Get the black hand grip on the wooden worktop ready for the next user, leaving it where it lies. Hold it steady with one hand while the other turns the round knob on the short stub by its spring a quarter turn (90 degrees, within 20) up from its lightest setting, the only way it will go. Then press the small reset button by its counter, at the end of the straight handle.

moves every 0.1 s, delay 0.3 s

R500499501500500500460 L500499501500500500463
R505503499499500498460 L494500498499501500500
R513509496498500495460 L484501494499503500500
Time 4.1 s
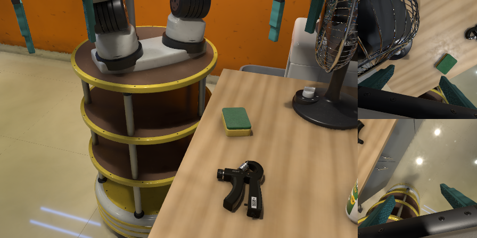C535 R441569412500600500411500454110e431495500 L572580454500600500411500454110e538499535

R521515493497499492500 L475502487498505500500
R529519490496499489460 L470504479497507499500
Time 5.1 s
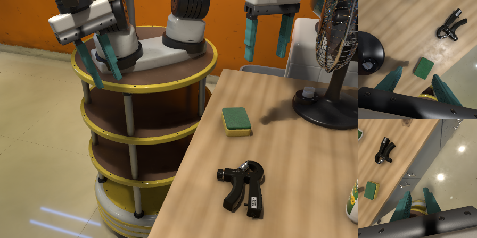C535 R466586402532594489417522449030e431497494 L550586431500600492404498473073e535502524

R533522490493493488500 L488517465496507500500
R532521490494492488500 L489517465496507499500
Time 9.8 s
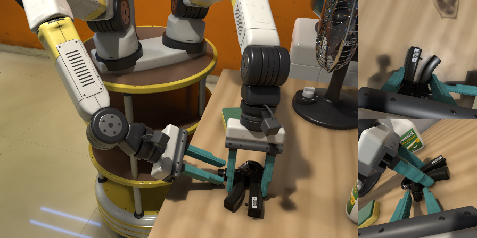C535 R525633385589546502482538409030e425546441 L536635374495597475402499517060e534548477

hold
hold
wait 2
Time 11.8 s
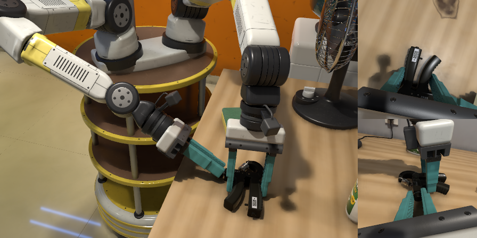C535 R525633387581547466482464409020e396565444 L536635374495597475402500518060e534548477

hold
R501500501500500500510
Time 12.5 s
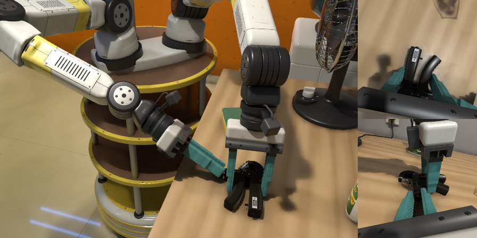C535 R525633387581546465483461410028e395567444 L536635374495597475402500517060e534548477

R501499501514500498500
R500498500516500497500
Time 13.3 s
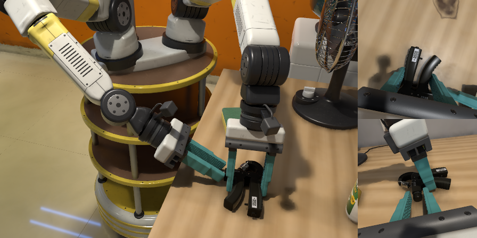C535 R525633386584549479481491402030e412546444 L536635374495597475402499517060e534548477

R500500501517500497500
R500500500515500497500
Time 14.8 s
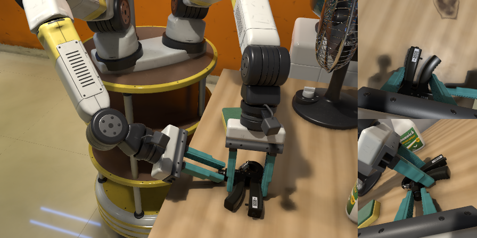C535 R524633385589546503483538409020e425546441 L536635374495597475401500517060e534548477

R501498502485500503500
R501498502483500503500
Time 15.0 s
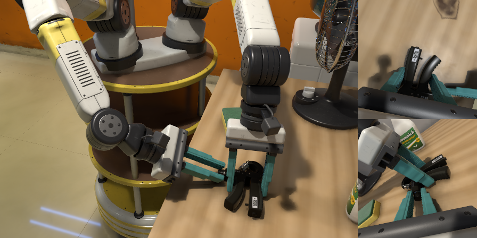C535 R524633385589546502483538409020e425546441 L536635374495597475401500517060e534548477

R500499502482500503500
R500499502481500503500
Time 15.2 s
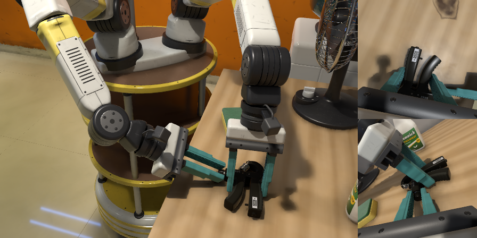C535 R525633385588548498482529406020e424545442 L536635374495597475402499518060e535548477

R500499503482500503500
R501499503482500503500
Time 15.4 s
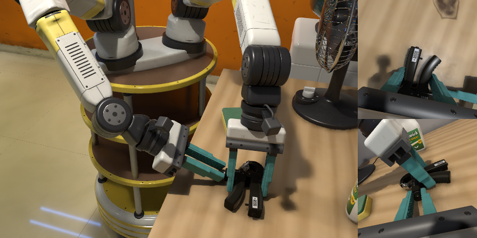C535 R525633386586550491481516403020e421543443 L536635374495597475402499518060e535548477

R501500503482500503500
R501500503482500503500
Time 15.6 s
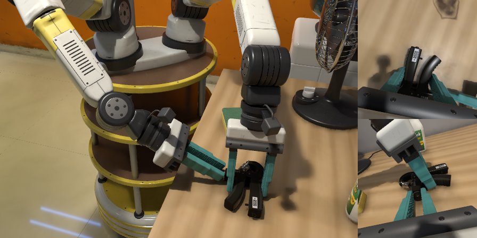C535 R525633386585550484481501402020e417543444 L536635374495597475402500517060e534548477

R501500503483500503500
R501500502485499502500
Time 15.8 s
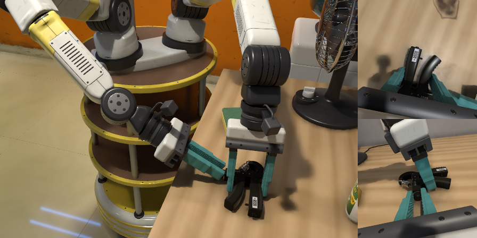C535 R525633386584550477481487403020e411546445 L536635374495597475402500518060e534548477

R501499502490499501500e487529498
R501499502495500500500e497511498
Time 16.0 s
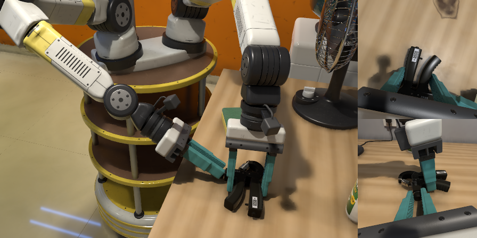C535 R525633387582549470481473405020e403555444 L536635374495597475402500518060e534548477

Re502502498
hold
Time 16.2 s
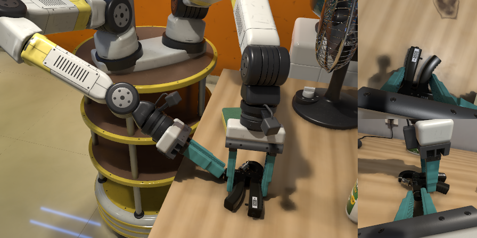C535 R525633387581547466483463409020e396565444 L536635374495597475402500517060e534548477

R501499501
R501499501500500500510
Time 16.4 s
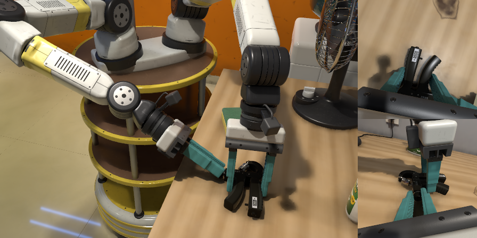C535 R525633387581546464482461410020e395567444 L536635374495597475402500518060e534548477

hold
hold
hold
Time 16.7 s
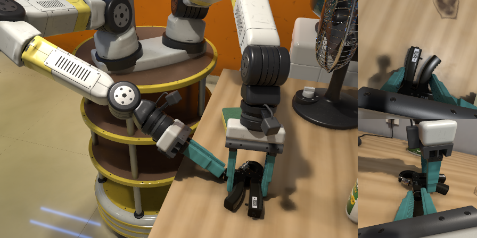C535 R525633387581546465483461410020e395567444 L536635374495597475402500518060e534548477

hold
hold
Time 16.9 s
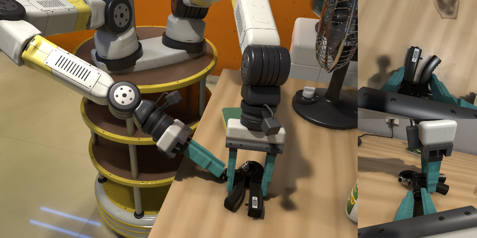C535 R525633387581546465483461409020e395567444 L536635374495597475402499517060e535548477

R498497503
R494492505
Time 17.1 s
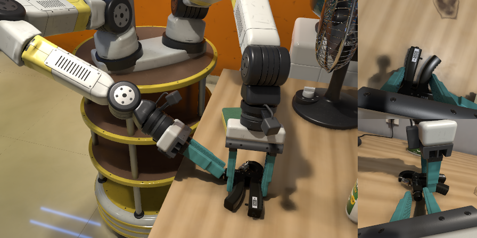C535 R525633387581546465483461409030e395567444 L536635374495597475402499517060e534548477

R490488501502500500500
R488486492505500501500
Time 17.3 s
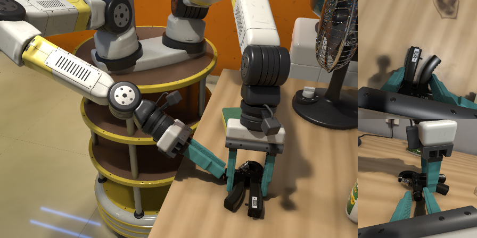C535 R525633387581546465483461409030e395567444 L536635374495597475402499517060e534548477

R491487479507500502500
R495489465509501502500e560441500
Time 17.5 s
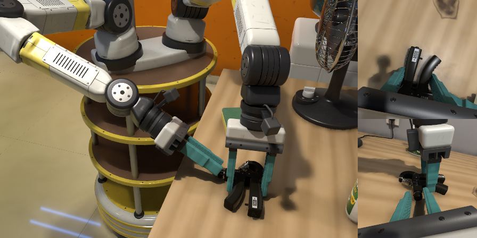C535 R523631387581546465482462409030e394566445 L536635374495597475402500517060e534548477

R500491456510501502500e573455496
R505493453510501503500e570479490
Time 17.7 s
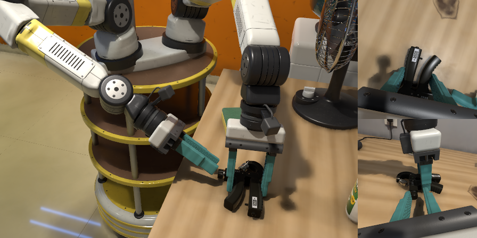C535 R520628384581549467483466408030e396557447 L536635374495597475402500517060e534548477

R510499455511501504500
R515505457511501503500
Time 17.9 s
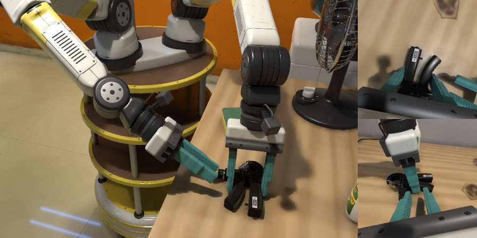C535 R520626375580552470482473405030e408544447 L536635374495597475402499517060e535548477

R522510464510502503500
R527514473510502503500
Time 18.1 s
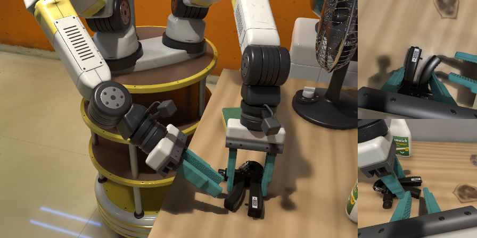C535 R521625364579556474483480404030e423539445 L536635374495597475402500517060e534548477

R527515484508501503500
R522516495506501502500
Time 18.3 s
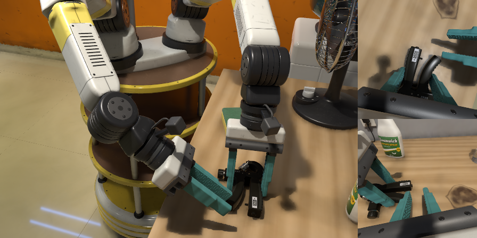C535 R525627355578559479483488402030e435543441 L536635374495597475402500517060e534548477

R514511503504502501500
R507504507501501500500
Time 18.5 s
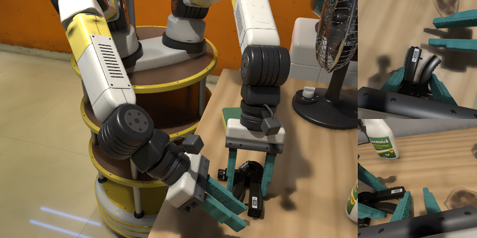C535 R531630350576563483482495402030e445550437 L536635374495597475402499517060e534548477

R502500508
R501499509
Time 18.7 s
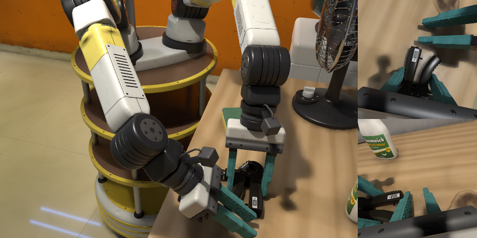C535 R535633349575564486482500402030e452556436 L536635374495597475402499517060e534548477

R501499507
hold
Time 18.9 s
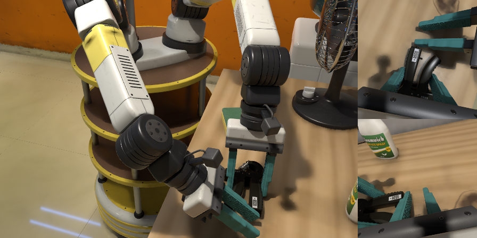C535 R537634350575564486481500402030e453556436 L536635374495597475401499517060e534548477

R500499504
hold
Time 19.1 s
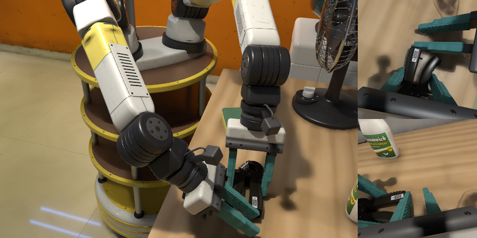C535 R537634352575564485481499402029e452554436 L536635374495597475402499517060e534548477

hold
R500499499 L500499500500500500525
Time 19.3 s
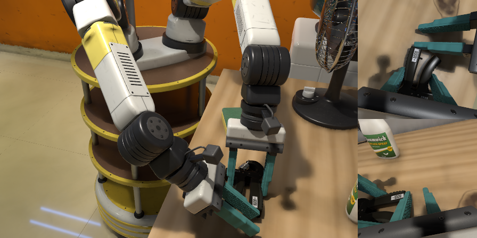C535 R537634352575564485481499402029e452554436 L536635374495597475401499517060e535547477

R498498494
R495491493
